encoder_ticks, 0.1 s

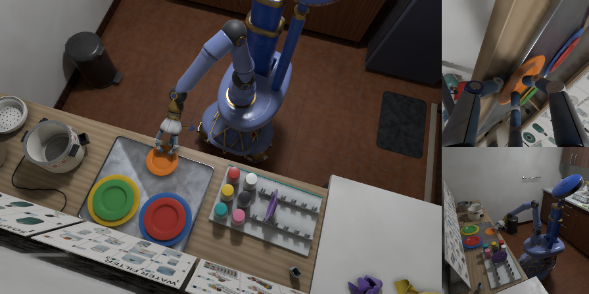R joints 58 5 27 124 72 27 -97, 540 -161 28, 76 8 -65, 64 5 76, 27, tips 0 -21 147, 19 11 146, -19 11 147. Torso joints 271. Base. Camera 851 232 1282, -32 -14 -94, -41 91 1
2703,2110,2352,3455,2867,2355,945,27,0,-21,147,19,11,146,-19,11,147,271,0,0,2048

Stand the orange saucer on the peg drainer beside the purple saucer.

2644,2124,2325,3383,2572,2368,1250,21,0,-21,146,15,9,146,-15,8,147,271,0,0,2048
